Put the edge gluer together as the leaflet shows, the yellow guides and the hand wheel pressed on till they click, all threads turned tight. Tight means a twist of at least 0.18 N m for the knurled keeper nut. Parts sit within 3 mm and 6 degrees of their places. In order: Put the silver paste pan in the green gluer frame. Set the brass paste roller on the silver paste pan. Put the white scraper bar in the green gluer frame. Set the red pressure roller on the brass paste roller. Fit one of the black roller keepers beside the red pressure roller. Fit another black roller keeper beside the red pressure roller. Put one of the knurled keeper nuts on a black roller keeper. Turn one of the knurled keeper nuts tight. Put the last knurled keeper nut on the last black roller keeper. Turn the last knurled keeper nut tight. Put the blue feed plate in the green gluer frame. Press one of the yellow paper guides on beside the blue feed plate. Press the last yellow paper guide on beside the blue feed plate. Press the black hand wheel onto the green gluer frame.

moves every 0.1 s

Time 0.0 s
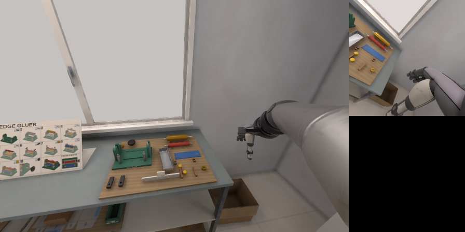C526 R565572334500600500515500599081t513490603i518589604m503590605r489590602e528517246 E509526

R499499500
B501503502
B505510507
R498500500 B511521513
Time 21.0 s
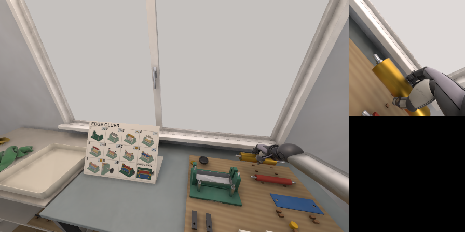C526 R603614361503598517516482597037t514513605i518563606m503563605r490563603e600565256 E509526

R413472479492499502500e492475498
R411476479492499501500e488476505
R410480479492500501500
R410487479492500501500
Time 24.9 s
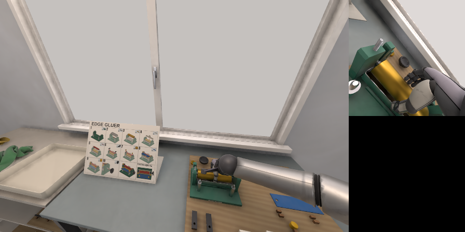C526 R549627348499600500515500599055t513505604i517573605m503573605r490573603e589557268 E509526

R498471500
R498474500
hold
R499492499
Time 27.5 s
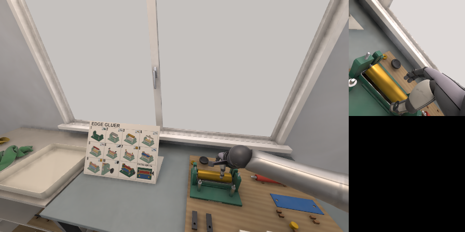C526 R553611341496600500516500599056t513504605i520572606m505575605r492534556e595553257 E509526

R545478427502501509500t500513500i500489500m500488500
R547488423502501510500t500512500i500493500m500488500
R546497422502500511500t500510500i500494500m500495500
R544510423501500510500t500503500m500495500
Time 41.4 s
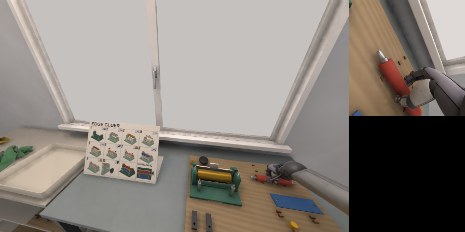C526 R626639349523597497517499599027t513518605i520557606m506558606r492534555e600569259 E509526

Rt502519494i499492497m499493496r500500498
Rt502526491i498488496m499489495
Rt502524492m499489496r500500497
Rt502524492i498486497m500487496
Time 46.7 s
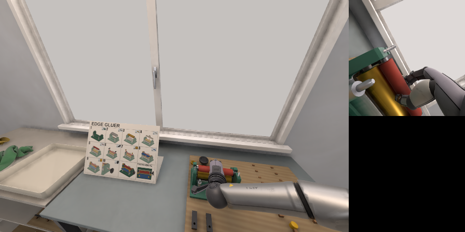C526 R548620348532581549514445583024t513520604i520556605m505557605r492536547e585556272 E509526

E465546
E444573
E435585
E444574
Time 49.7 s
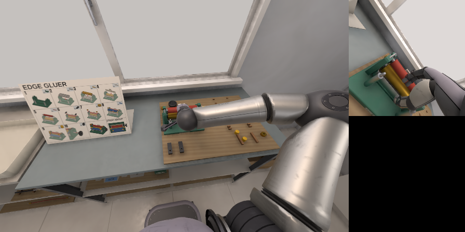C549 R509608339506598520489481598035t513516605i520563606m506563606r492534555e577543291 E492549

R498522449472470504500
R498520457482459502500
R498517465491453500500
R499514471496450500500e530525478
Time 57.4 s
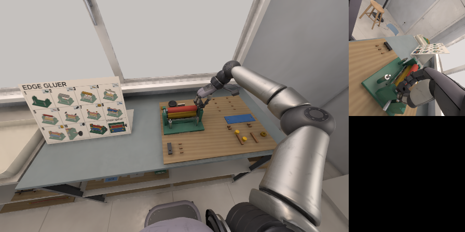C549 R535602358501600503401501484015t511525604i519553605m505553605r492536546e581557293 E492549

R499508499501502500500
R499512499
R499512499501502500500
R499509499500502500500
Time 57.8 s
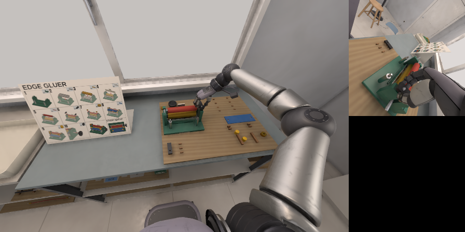C549 R535605358500600504401501486015t511525604i519553605m505553605r492536546e582558293 E492549

hold
hold
hold
hold
Rt501508498i500496499m500496499
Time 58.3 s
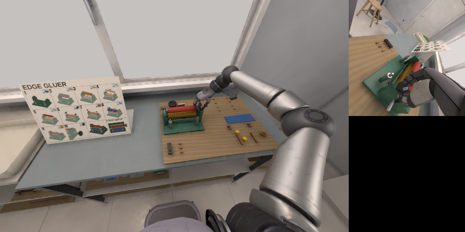C549 R535607358500600503401501488015t511525604i519553605m505553605r492536546e582559293 E492549

R500498499t500501500i500499500m500499500
Rt500499500i500502500m500501500
Rt500498500i500503500m500503500
Rt500497500i500504500m500504500
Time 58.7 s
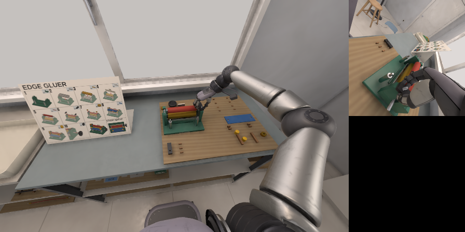C549 R536606358500600503401501488020t511523604i519555605m505556605r492536546e582559293 E492549

Rt500495500i500505500m500506500r500499502
Rt501496500r500499504
Ri500503500r500499504
Rr500499505
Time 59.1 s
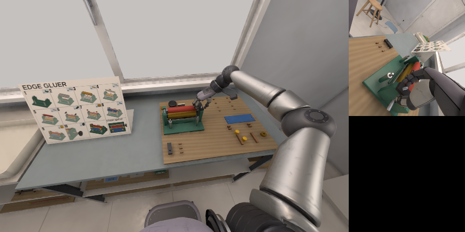C549 R536606358500600503401501488029t512519604i519560605m505561605r492535550e582559293 E492549

Rm501500500r500499504
R499493499r500499504
R498481499
R494473494t500497500i500502500m500502500
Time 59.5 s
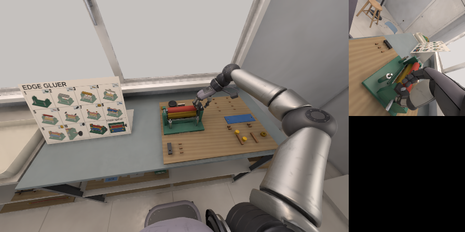C549 R535604358500600503401501488029t512519604i520560605m506561605r492534555e582558293 E492549

R486473484r500500501
R475484470
R463499455499500500500
R454514445
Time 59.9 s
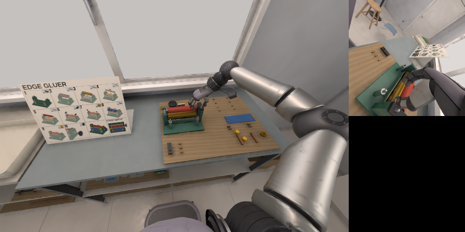C549 R527599349501600503401501488034t512516604i520562605m505563605r492534555e585555289 E492549

R450524439
R449530438499500501500e510505491
R449533439498500501500e505505497
R449535439
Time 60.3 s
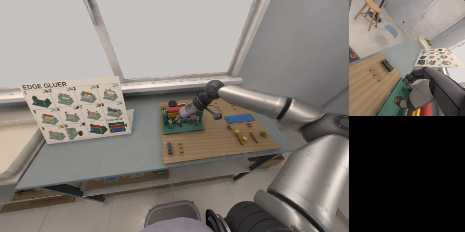C549 R511609330501600502401501488034t512516604i520562605m505563605r492534555e589555286 E492549

R450537440
R455535445
R463530454499499501500
R474521468
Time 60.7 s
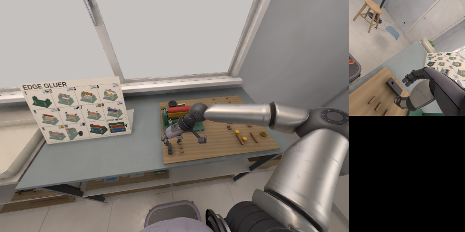C549 R498620313500600501401500488034t512516604i520562605m505563605r492534555e585554289 E492549

R485512482
R493505492499500500500
hold
hold
hold
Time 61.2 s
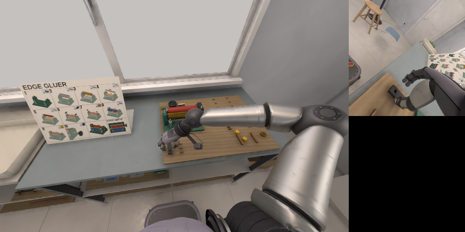C549 R495622310500600500401500487034t512516604i520562605m505563605r492534555e583554291 E492549

hold
hold
hold
R500500500
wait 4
R499507499
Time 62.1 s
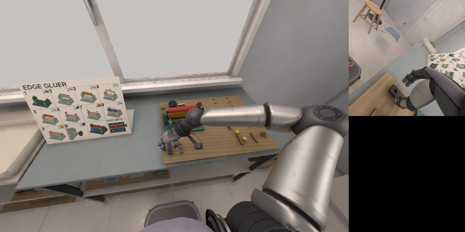C549 R495622310500600500401500487034t512516604i520562605m505563605r492534555e583554291 E492549

R499515499
R499521499500499500500
R499520499
R499514499
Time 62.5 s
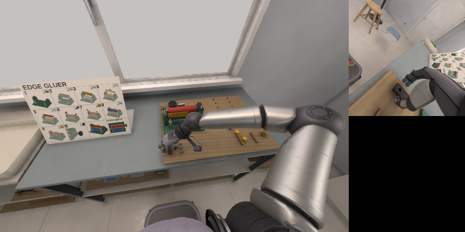C549 R495628310500600500401500487034t512516604i520562605m505563605r492534555e582555292 E492549

hold
hold
Rt501505500i500496500m500495500
R499500500t501512500i500488500m500488500
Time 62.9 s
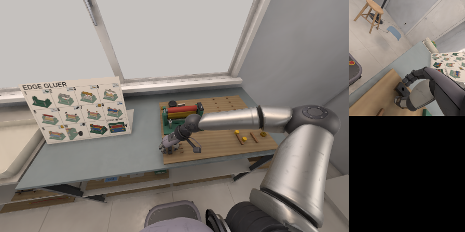C549 R495629310500600500401500487032t512517604i520562605m505562606r492534555e582556293 E492549

Rt500512500m500487500
Rt500510500m500494499
Rt500500499i500499500
R499500499t501507498i500497499m500496498r500500499
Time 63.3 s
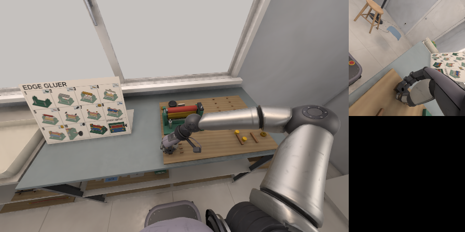C549 R495629310500600500401500487017t512524605i520553606m506553606r492534555e582556293 E492549

Rt501513496i499494498m499493497r500500497
Rt502517494i499492497m499492496
hold
Rt502517494i499491497m500491497r500500498
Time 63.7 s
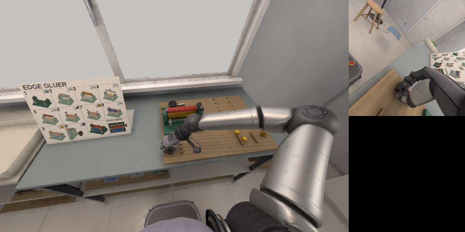C549 R495630310500600500401500487015t513525604i520552605m505552605r492534553e582556293 E492549

Rr500500498
Rr500500498
hold
Rr500500498
hold
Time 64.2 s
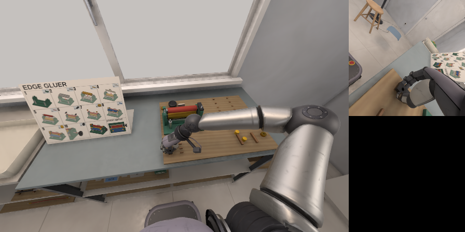C549 R495630310500600500401500487015t513525604i520552605m506552606r492534550e582556293 E492549

R499493500
R499481500r500501498e505497495
R498465506e505493493
R496451516e502489494
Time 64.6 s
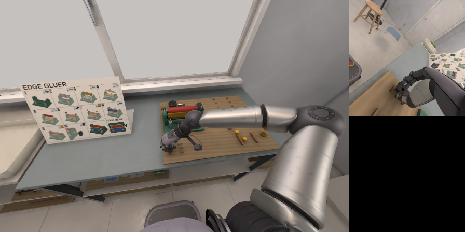C549 R495623311500600500401500487015t513525604i520552605m506552606r492535548e582555292 E492549

R494442531e494487499
R491440545r500501499e486487506
R489442557
R487447565
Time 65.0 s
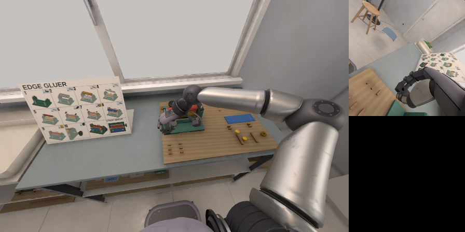C549 R493605325500600500401500487015t513525604i520552605m506552606r492536547e579551293 E492549

R486456568
R486467569501501501500
R488483561
R492501546
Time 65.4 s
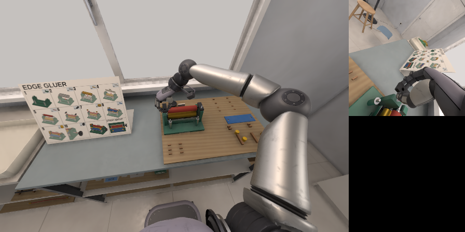C549 R489595346499600500401499487015t513525604i520552605m506552606r492536547e566549300 E492549

R495511528
R497510514
hold
R499501501
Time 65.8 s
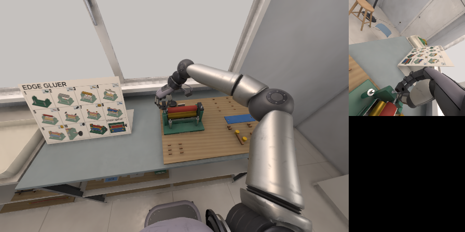C549 R488598352499600501401499487015t513525604i520552605m506552606r492536547e561552303 E492549

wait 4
R499499498
hold
hold
hold
R499502498
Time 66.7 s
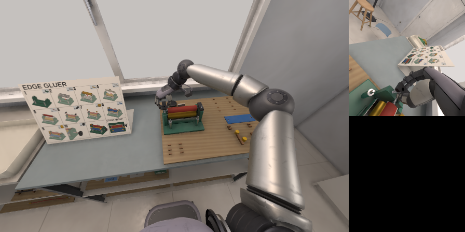C549 R488598352499600501401499487015t513525604i520552605m506552606r492536547e561552303 E492549

R499506498501499500500
R500508498
R500508498
R500505499501500500500
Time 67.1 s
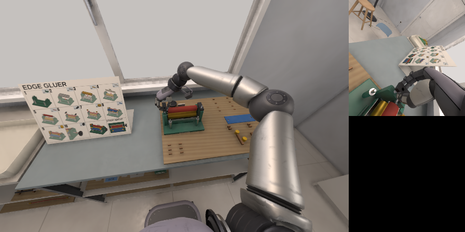C549 R488600351499600501401499487015t513525604i520552605m506552606r492536547e562552303 E492549

R499503499
hold
hold
hold
R499503499
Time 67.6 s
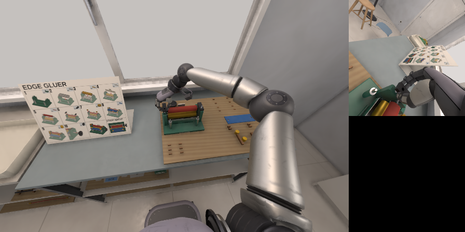C549 R488601351499600502401499487015t513525604i520552605m506552606r492536547e562553303 E492549

R499508498
R500512498501500501500e505509501
R500512499
R500509499
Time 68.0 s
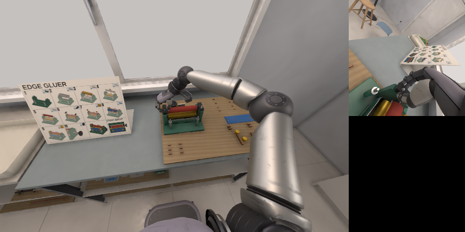C549 R488604351499600503401499487015t513525604i520552605m506552606r492536547e563555303 E492549

hold
hold
hold
hold
Rt501509498i499495499m500495498
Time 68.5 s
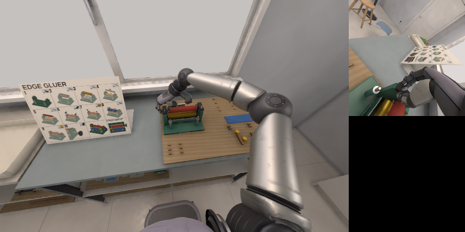C549 R488606351498600503401499487015t513525604i520552605m506552606r492536547e563555303 E492549

R499498499t500499500i500499500m500499500
Rt500499500i500501500m500502500
Rt500498500i500503500m500503500
Rt500497500i500504500m500504500
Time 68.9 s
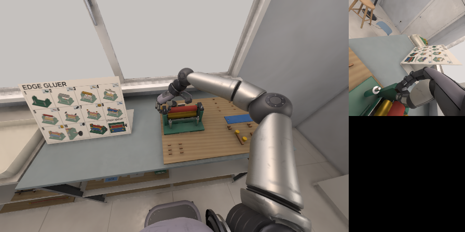C549 R488605351498600503401499487020t513522604i520555605m506555606r492536547e563555303 E492549

Rt500494500i500507500m500507500r500499502
Rt500496500i500505500r500498505
Rr500498505
Rm499501499r500499505
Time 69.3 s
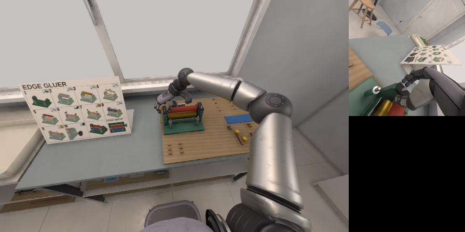C549 R488605351498600503401499487030t513518604i520560606m506561606r492534551e563555303 E492549

Rr500500504
R499493499r500500503
R499481499r500500502
R497475510500505500500t500495500i500505500m500505500
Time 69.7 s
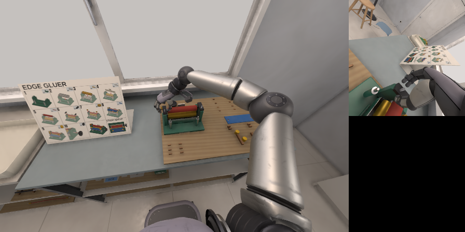C549 R488603351498600503401499487030t513518604i520560606m505561605r492534555e563554303 E492549

R494477527499514499500
R490493547498523499500
R487512563498531499500
R486532568499532499500
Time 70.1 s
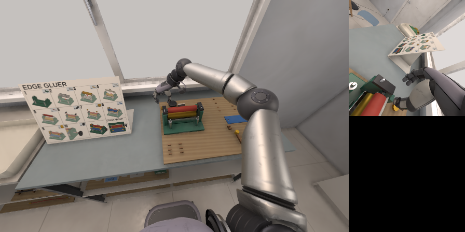C549 R485601366500600501401500512040t512513604i520565606m505566605r492534555e555553306 E492549

R488550563499531499500
R491557549500524499500
R494556532500516500500
R497543517501509500500
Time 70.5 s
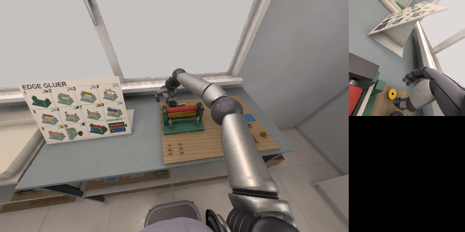C549 R483618381500600499407501536040t512513604i520565606m505566605r492534555e540564310 E492549

R498526506
hold
R499503500
hold
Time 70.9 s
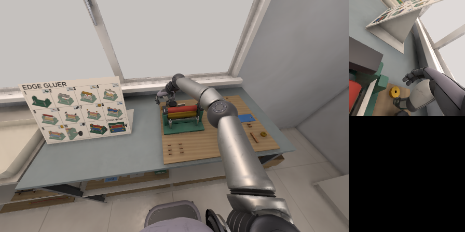C549 R483623383500600500408500538040t512513604i520565606m505566605r492534555e538568310 E492549

hold
hold
R499508499
R499516499
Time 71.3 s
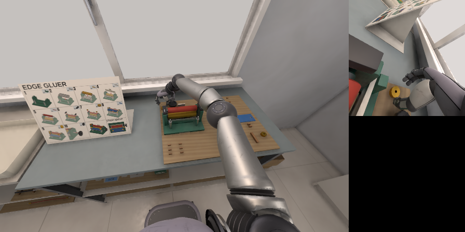C549 R483624383500600500408500538040t512513604i520565606m505566605r492534555e537568310 E492549

R499523499
R500522499
R500515499
hold
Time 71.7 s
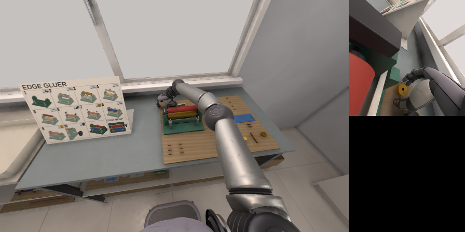C549 R483630383500600500408500538040t512513604i520565606m505566605r492534555e536572311 E492549

hold
Rt500504500i500495500m500496500
Rt500512500i500488500m500488500
Rt500512500
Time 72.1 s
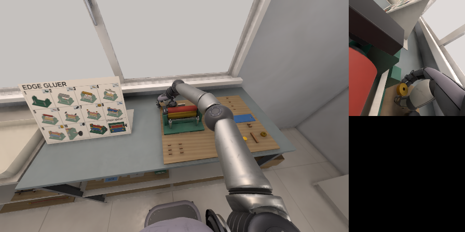C549 R483631383500600500408500538026t512520604i521558606m505559605r492534555e536573311 E492549

Rt500507500m500495500
Rt500499500i499498499
Rt501506498i499495498m500497498r500500499
Rt502513496i498492498m500494498r500500497
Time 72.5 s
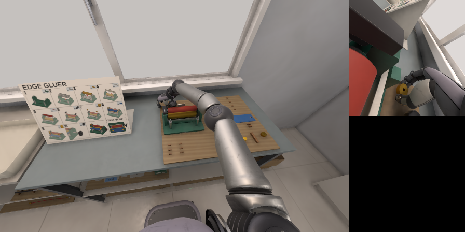C549 R483631383500600500408500538021t512522604i520555605m505555605r492534555e536573311 E492549

Rt501510498i499495499m500496499
Rt501511498i499494499m500496499
Rt501511497i499493498m500495498r500500498
Rt501513497i499492498m500494498r500500498
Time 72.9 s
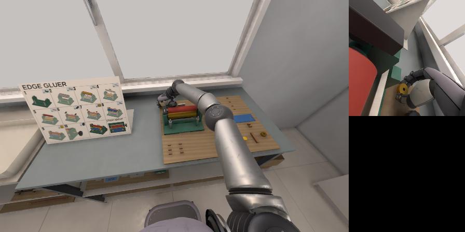C549 R483631383500600500408500538020t513523604i520555606m505555605r492534552e536573311 E492549

Rr500500498
Ri499492498r500500498
hold
Rr500501498
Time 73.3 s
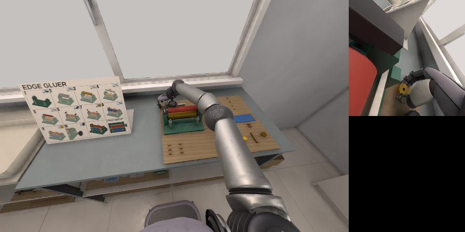C549 R483631383500600500408500538019t513523604i521554606m505555605r492534549e536573311 E492549

R499493498
R499482498
R500466496500497500500
R501451491500490500500r500501499e507480499
